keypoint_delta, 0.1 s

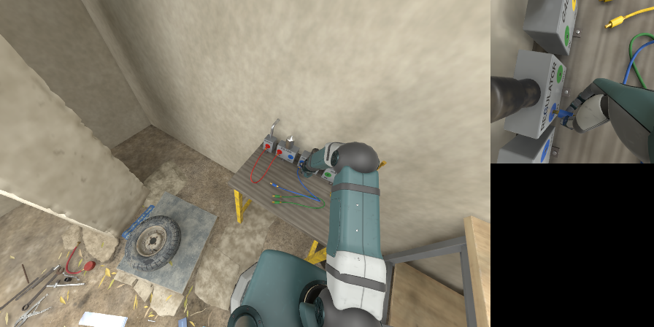R 342 803 601, -19 52 83, 40 81 -42, 4, tips 17 34 125, 16 59 126, 6 45 62. Base. Camera 856, 0 79 61, 100 0 0

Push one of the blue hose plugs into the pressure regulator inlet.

R503496502502504498498496502t503511497i501489497m500499501 B500500500
